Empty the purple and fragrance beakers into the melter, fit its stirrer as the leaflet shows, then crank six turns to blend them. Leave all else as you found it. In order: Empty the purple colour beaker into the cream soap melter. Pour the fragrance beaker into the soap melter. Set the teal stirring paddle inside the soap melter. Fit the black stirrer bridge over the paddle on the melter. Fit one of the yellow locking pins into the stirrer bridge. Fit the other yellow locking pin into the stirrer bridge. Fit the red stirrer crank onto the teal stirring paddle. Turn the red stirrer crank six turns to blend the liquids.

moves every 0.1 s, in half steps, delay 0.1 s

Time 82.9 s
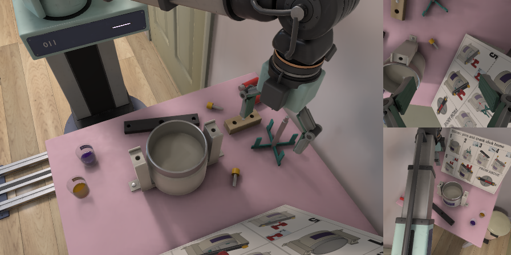C557 R537607319500599487572491431096e519557342

hold
R492498501504508498500
R478496503508522496462
R463496504512536494500
R452500506513542493500
R448504508516546492500
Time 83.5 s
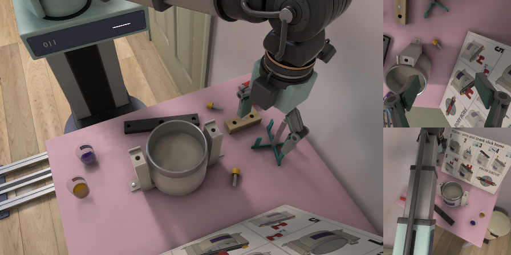C557 R531606319502600493556494418058e514557340

R448506508516546492500
R447508506516546492500
R447510506515546494500
R447510506517546495500
R448512508517546495500
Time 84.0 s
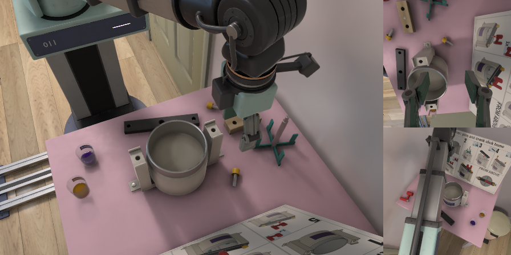C557 R520608321506600504526502403058e502558337

R448512508517546495500
R448512508517546495500
R449512506518546496500
R449514506518546496500
R448514505518546496500
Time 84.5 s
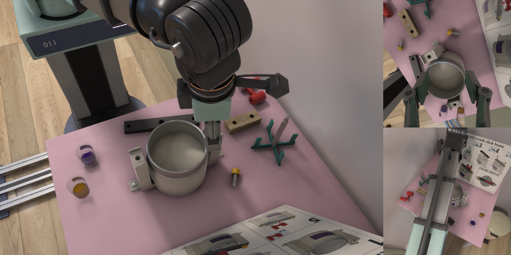C557 R510610322512599512496513401058e489561335

R447514506518546496500
R449514506520544498500
R449516506520544498500
R449516506520544498500
R449514506520546498500
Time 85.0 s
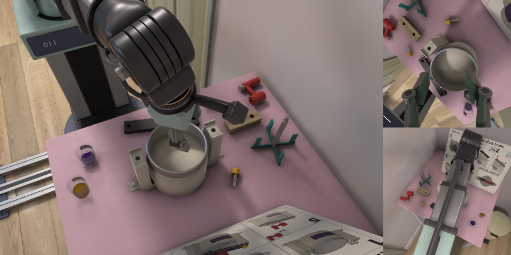C557 R499614324521596521462528412058e476566333

R449514506520546498500
R449516506521544499500
R449516506521544499500
R451516507521544499500
R451516507521544499500
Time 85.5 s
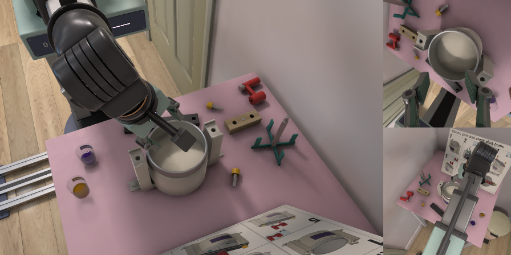C557 R489617325529592527439539431058e462570332

R449516506521544499500
R451518504523544500500
R451518504523544500500
R452518506524542499500
R451518507524542499500
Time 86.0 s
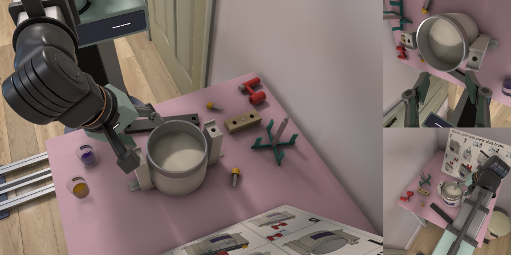C557 R479621326539587531422549461058e449576332

R449518506524542499500
R451518504526542500500
R451520504526542500500
R452520506526542500500
R452520506527542498500
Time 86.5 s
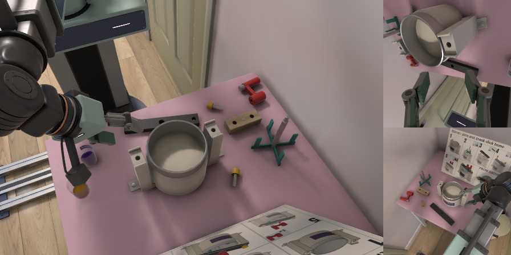C557 R468624328550581532416553496058e435582333

R452520506527540498500
R452520506527540498500
R452520506527540498500
R452522506530540498500
R452522503530540498500
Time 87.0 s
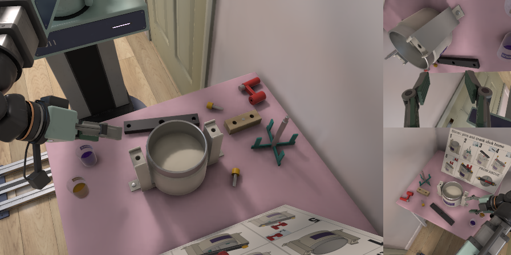C557 R458629329561573531421552532058e421590336

R453522504530538498500
R453524504530538498500
R453524504531538496500
R453526504531538496500
R455526503531538496500
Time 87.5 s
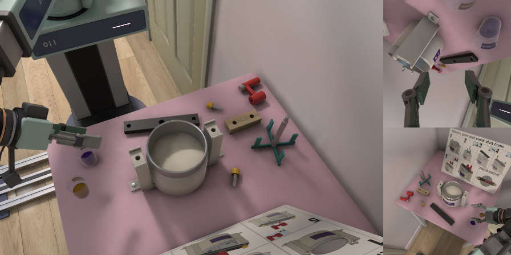C557 R448634330572564528438542566058e409598339

R456528504531536496500
R456528504532536495500
R456530504532536495500
R458530505533536493500
R459532503533536493500
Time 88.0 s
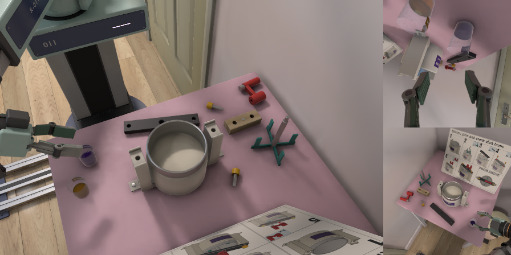C557 R439640331580555522457528586058e397607343

R462536503535534492500
R466538501533534490500
R472544501533534490500
R479546501535534492500
R486538502528526494500
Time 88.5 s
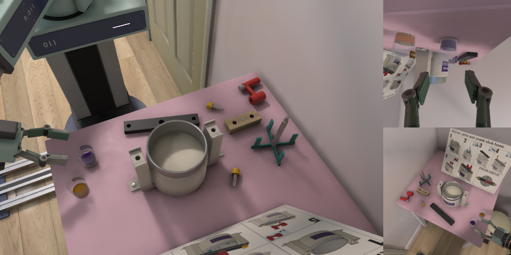C557 R432648331588545513482507598058e388618348

R492524501
R497510500507506498500
hold
R500500500
hold
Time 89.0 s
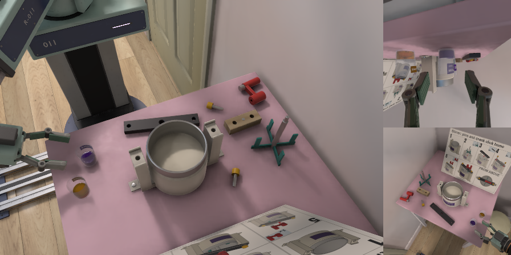C557 R431651331590542510489500599058e387622349

R503502500
R519514502
R538528504
R552538505
R553540506
R540530504
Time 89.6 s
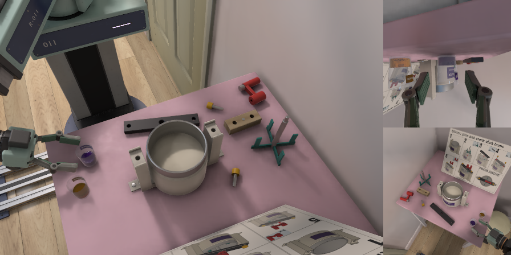C557 R439656332590542510489500599058e392626349

R526518503
hold
hold
hold
R500500500500500500475
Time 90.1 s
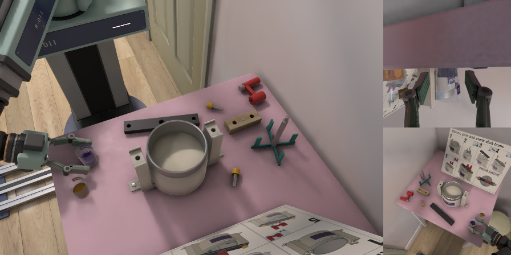C557 R442659332590542510489500599058e395628350

hold
hold
hold
hold
hold
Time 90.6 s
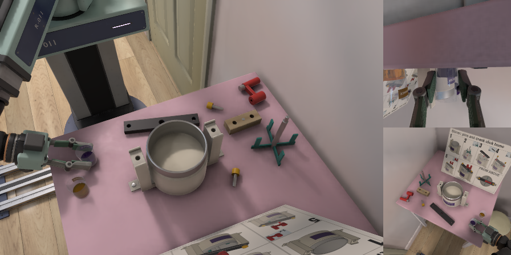C557 R442659332590542510489500599036e395628350

R500480500500500500496
R500454500497500500500
R508422499490496500500
R520400498481490498500
R541388494472486496500
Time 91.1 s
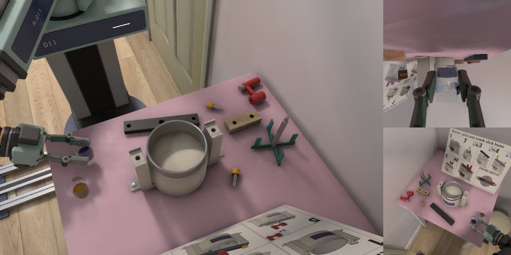C557 R443648332590543510487505599036e396619350

R561386490468484495500
R585394486465484493500
R603406482465484493500
R617420480465484493500
R626434479465484493500
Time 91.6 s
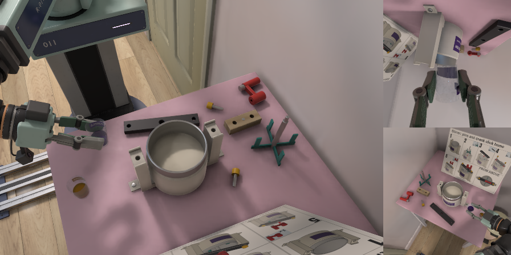C557 R460627329590543510476528593036e410602348

R633450477465484493500
R638464476465484493500
R639482475464484494500
R635500477465484496500
R612524481468486495500
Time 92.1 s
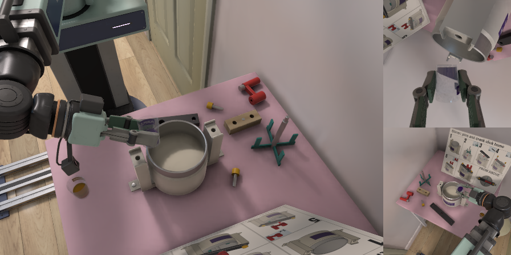C557 R491620323590543511466553577036e432596342

R582540486475488496500
R546536493482494496500
R521522496
hold
hold
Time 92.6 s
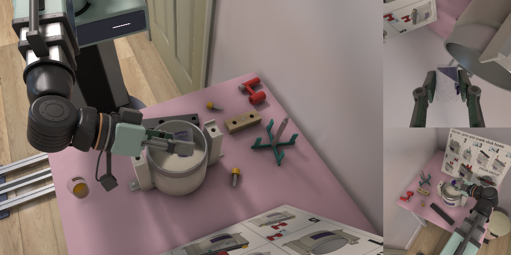C557 R499625322590542510464561571036e441601340

hold
hold
R500500500478488498500
R501500498455476495500
R501500498429466493500
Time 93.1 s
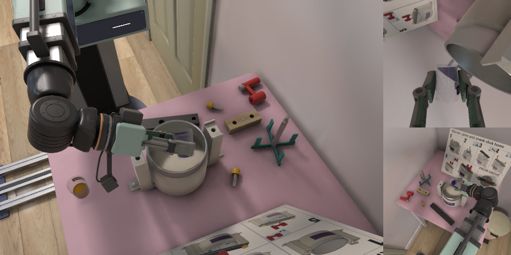C557 R499626322590542510461568562036e441601340

R500500500413460490500
R500500500405456489500
R500500500400454488500
R500500500400452488500
R500500500400452488500
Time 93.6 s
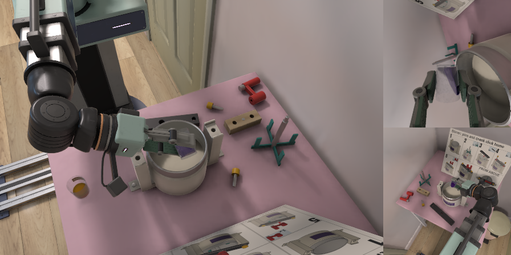C557 R499626322590543510458590493036e441601340

R500500500400452488500
R500500500400454488500
R500500500400454488500
R500498500403454487500
R500500500416460490500
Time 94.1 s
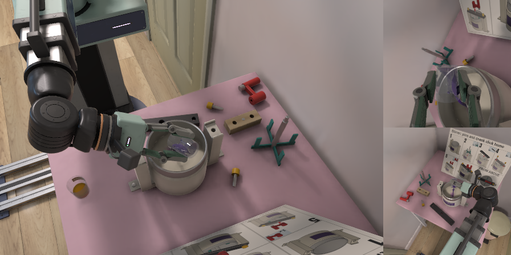C557 R499626322590542510479562424036e441601340

R500500500435470492500
R500500500460482496500
hold
R500500500493496499500
hold
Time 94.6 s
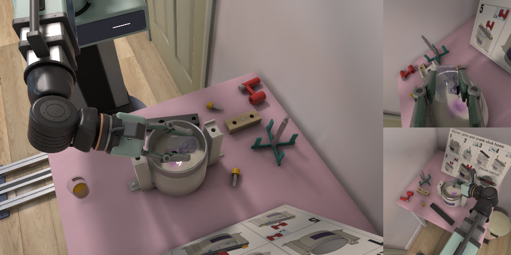C557 R499625322590543510493537407036e441601340

hold
hold
hold
hold
hold
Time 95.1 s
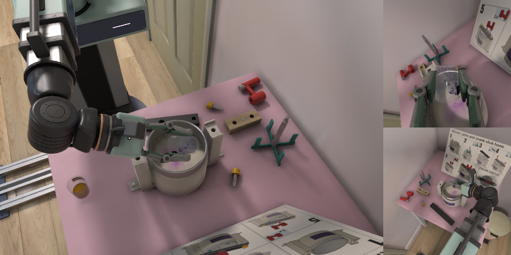C557 R499626322590542510493536407036e441601340

hold
hold
hold
hold
hold
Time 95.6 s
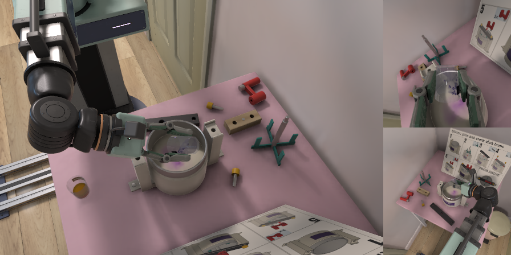C557 R499626322590542510493537407036e441601340

hold
hold
hold
hold
hold
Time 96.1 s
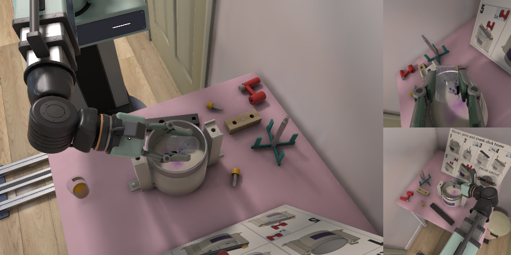C557 R499626322590542510493537407036e441601340

hold
R500500500523512503500
R500500500549524506500
R500500500575536508500
R500500500591542511500
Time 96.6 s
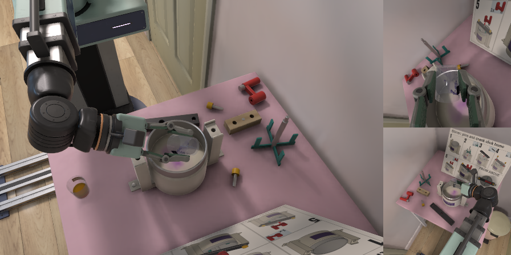C557 R499626322590542510483556419036e441601340

R500500500600546512500
R500500500604548513500
R500500500604548513500
R500500500604548513500
R500500500604550513500
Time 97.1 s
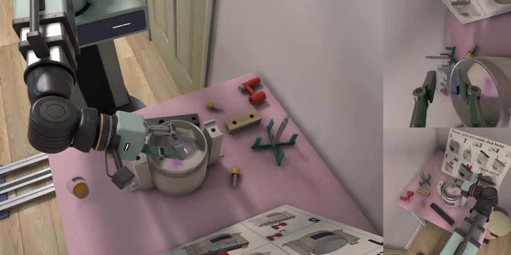C557 R499626322590543510459590486036e441601340

R500500500603548512500
R500500500588542511500
R497496500571534507500
R482480504552524505500
R461464507540520504500
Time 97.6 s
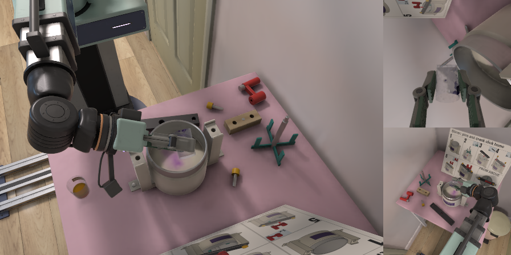C557 R499625322590542510459576550036e440600340

R426464513538518504500
R397478518539518505500
R377498520543520506500
R369516521545520505500
R369534524546520506500
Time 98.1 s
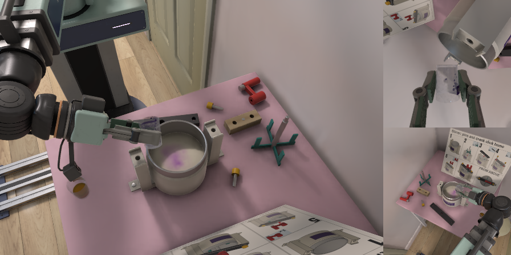C557 R478621325590542510466556575036e424598345

R370546523545520505500
R376560522545520507500
R381574521545520507500
R394590518545520507500
R408602517545520507500
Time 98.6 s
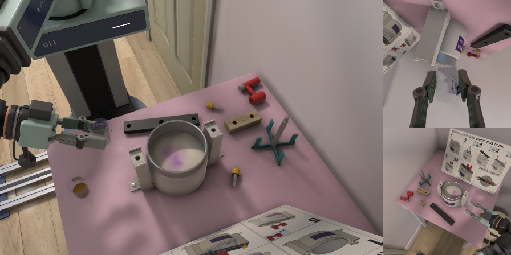C557 R453634330590542510477527594036e403608349

R429612513543520506500
R450614509541518507500
R471600505529512505500
R486580502518508504500
R494552501508504503500
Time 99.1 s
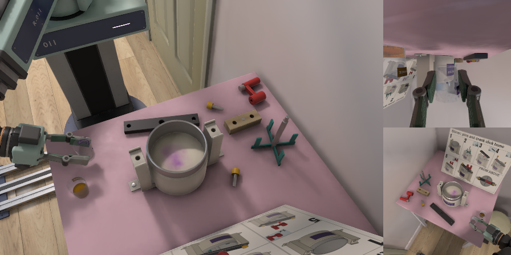C557 R442655332590541510488502599036e395625350

R499530502503502502522
hold
hold
hold
hold
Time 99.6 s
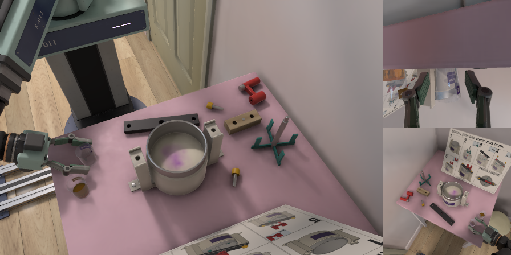C557 R442659332590542510489500599058e395628350

hold
R482488496
R465474493
R450456483500506500500
R449448470500514500500
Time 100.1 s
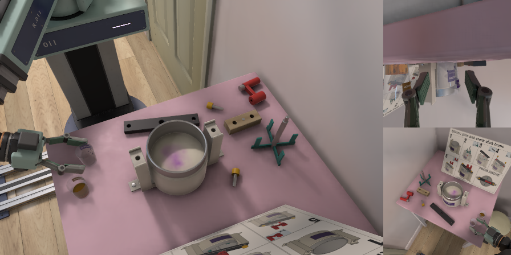C557 R437655331590542509490500599058e391625349

R459458439500522500500
R470478415500528500500
R482498410500528500500
R490508426500524500500
R496508453500516500500
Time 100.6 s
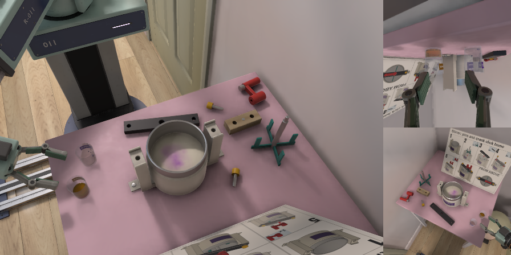C557 R431651316590543494507500600058e386621344

hold
R499502492
hold
hold
R518512499
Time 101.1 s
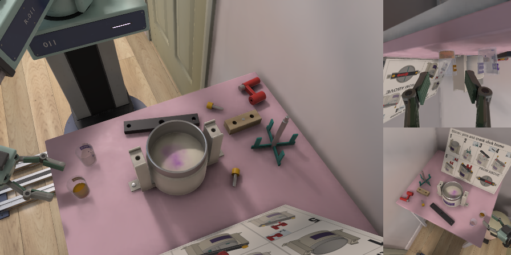C557 R431651313590543491510500599058e386622342

R537526496
R553538494
R556540493
R545532495
R528520497
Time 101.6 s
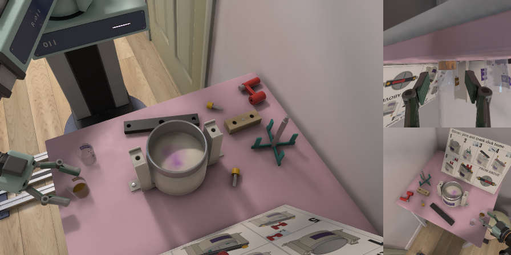C557 R440658312590543491510500599058e393627341

hold
hold
hold
R500500500500502500475
hold
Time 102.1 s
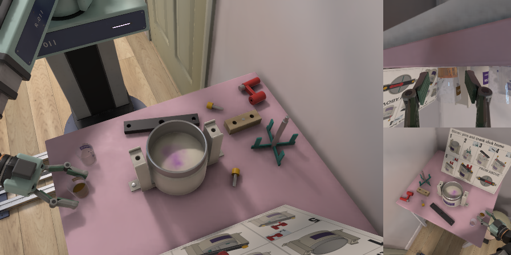C557 R442659312590543490511500599055e394628341

hold
hold
hold
hold
R500478500500500500496
